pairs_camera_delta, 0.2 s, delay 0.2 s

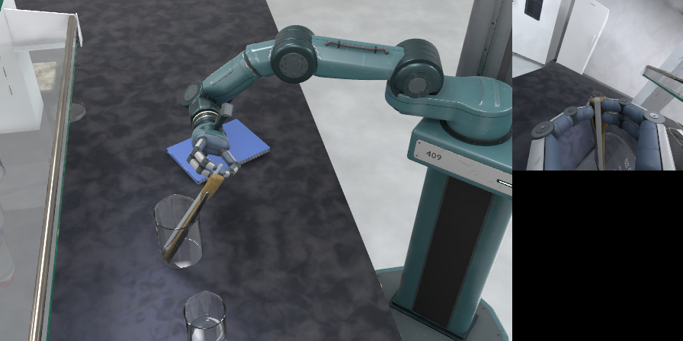R -72 7 1147, 19 69 -70, -84 -25 -47, 9, tips 0 -12 108, 10 11 109, -10 11 109. Camera 1818, 0 -75 -66

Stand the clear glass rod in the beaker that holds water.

position x=+0 y=+0 z=+0 grip=-8 thumb thumb_x=+0 thumb_y=+4 thumb_z=-2 index index_x=+0 index_y=-4 index_z=-1 middle middle_x=+0 middle_y=-4 middle_z=-1
